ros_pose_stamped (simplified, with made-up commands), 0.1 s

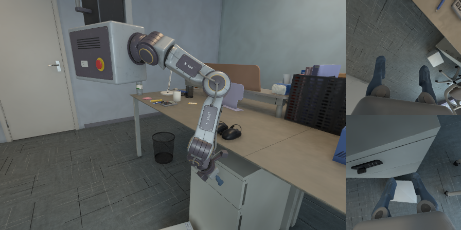R 130 -464 598, 55 -23 -81, -39 -92 0, 32. L 388 355 925, 0 0 -100, 0 -100 0, 72. Base. Camera -463 -677 1073, 77 56 -31, 59 -81 0
right_pose: {position: {x: 0.1303, y: -0.4637, z: 0.5984}, orientation: {x: 0.931, y: -0.189, z: 0.306, w: 0.062}}
right_gripper: {position: 0.0316}
left_pose: {position: {x: 0.3879, y: 0.3545, z: 0.9253}, orientation: {x: 1.000, y: 0.000, z: 0.000, w: 0.000}}
left_gripper: {position: 0.0720}
base: {forward: 0.0000, left: 0.0000, turn_left: 0.000}

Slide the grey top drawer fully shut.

right_pose: {position: {x: 0.0996, y: -0.4510, z: 0.6116}, orientation: {x: 0.936, y: -0.191, z: 0.289, w: 0.057}}
right_gripper: {position: 0.0716}
base: {forward: 0.0000, left: -0.0001, turn_left: 0.000}
